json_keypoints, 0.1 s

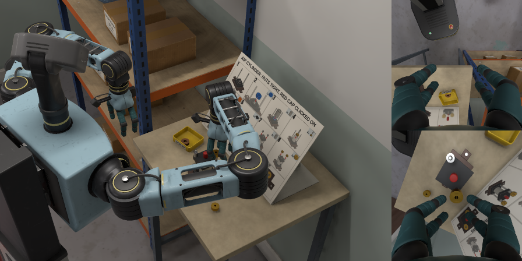R 474 -158 136, 3 -7 -100, 93 38 0, 35, tips 18 -26 131, 19 25 131, -19 25 131, -19 -25 131. L 329 134 159, 0 0 -100, 26 96 0, 72, tips 19 44 131, 19 -44 131, -19 -44 131, -19 44 131. Base. Camera -340 -859 1255, 51 51 -69, 71 -70 1
{"right": {"points": [470.6, -149.5, 256.1, 448.6, -168.5, 136.5, 499.4, -147.9, 136.5], "thumb": [18.3, -25.8, 130.7], "index": [18.6, 25.3, 130.6], "middle": [-18.6, 24.7, 130.8], "ring": [-18.6, -24.7, 130.7]}, "left": {"points": [329.3, 134.3, 279.0, 341.1, 178.7, 159.0, 316.9, 90.0, 159.0], "thumb": [18.6, 43.9, 130.6], "index": [18.6, -44.2, 131.2], "middle": [-18.6, -44.1, 131.0], "ring": [-18.6, 44.1, 131.4]}, "base": [0.0, 0.0, 0.000]}

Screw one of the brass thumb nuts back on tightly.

{"right": {"points": [473.7, -145.5, 255.5, 468.8, -174.5, 136.0, 496.2, -126.9, 135.9], "thumb": [18.3, -25.6, 130.7], "index": [18.6, 25.4, 130.5], "middle": [-18.6, 24.7, 130.6], "ring": [-18.6, -25.2, 131.0]}, "left": {"points": [329.3, 134.5, 279.0, 341.1, 178.9, 159.0, 317.0, 90.4, 158.9], "thumb": [18.6, 43.8, 130.6], "index": [18.6, -44.6, 131.2], "middle": [-18.6, -43.9, 131.1], "ring": [-18.6, 45.2, 131.3]}, "base": [0.0, 0.1, 0.000]}
